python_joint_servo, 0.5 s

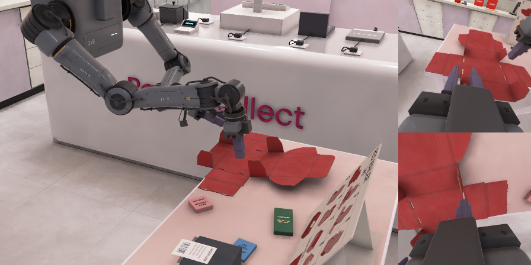R joints 43 -9 -14 59 12 -93 4, 675 -99 77, 18 0 -98, 1 -100 0, 0. L joints 27 26 -81 106 72 -49 13, 530 88 94, 94 2 -33, 2 -100 -1, 30. Torso joints 463. Base. Camera 1163 -1378 795, -40 81 -43, 89 45 1
right.servo_j([0.757, -0.154, -0.249, 1.022, 0.215, -1.621, 0.064])
right.gripper.move(0.000)
left.servo_j([0.474, 0.452, -1.408, 1.854, 1.257, -0.847, 0.234])
left.gripper.move(0.030)
torso.move(0.463)
base.move(0.000, 0.000, 0.000)

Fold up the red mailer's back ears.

right.servo_j([0.719, -0.147, -0.264, 1.075, 0.222, -1.636, 0.066])
left.servo_j([0.189, 0.375, -1.289, 1.628, 1.227, -0.234, 0.325])
